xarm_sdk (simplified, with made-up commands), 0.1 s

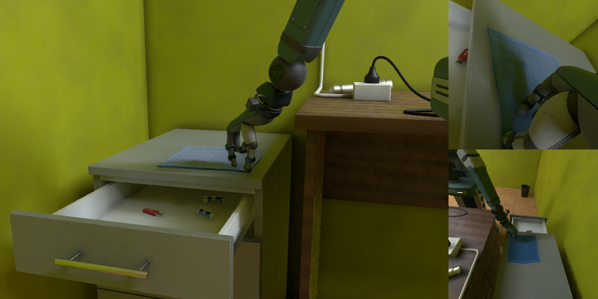R 380 531 127, -4 2 -100, 59 81 0, 17, tips 15 24 124, 15 68 125, 6 43 74. Camera -507 321 361, 94 26 -22, 27 -96 0
arm.set_servo_cartesian([379.9, 531.5, 126.6, -179.9, -2.5, 144.0])
arm.set_gripper_position(149)
arm.move_thumb(15.2, 23.9, 123.9)
arm.move_index(15.3, 68.2, 124.9)
arm.move_middle(6.3, 43.2, 74.5)

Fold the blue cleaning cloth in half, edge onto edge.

arm.set_servo_cartesian([379.9, 531.6, 125.4, -180.0, -2.5, 144.0])
arm.set_gripper_position(84)
arm.move_thumb(16.2, 30.9, 122.9)
arm.move_index(16.3, 62.2, 123.9)
arm.move_middle(6.3, 43.2, 71.5)
